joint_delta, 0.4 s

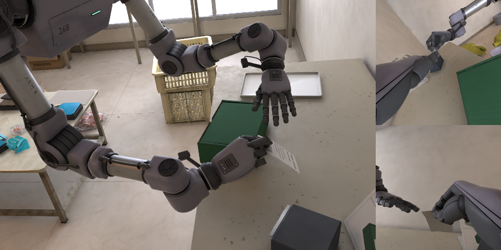R joints 5 -4 89 102 -47 -66, 542 -5 978, 39 87 -31, 59 2 81, 0, tips 14 40 124, 21 50 125, 5 56 123, -12 43 56, -28 40 51. L joints 15 11 99 60 -89 -57, 508 174 933, 7 -27 -96, -34 90 -28, 28, tips 56 -104 74, 30 -141 101, 5 -154 102, -20 -145 97, -44 -120 88. Torso joints 532. Base. Camera 760 -682 1512, -44 72 -54, 89 44 -13

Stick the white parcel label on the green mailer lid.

R498498501499500499500t501507498i500494498m500499499r500499500l500500500 L498503502502500501500t501500501i501498497m500500500r500500500l499498497 B461569466
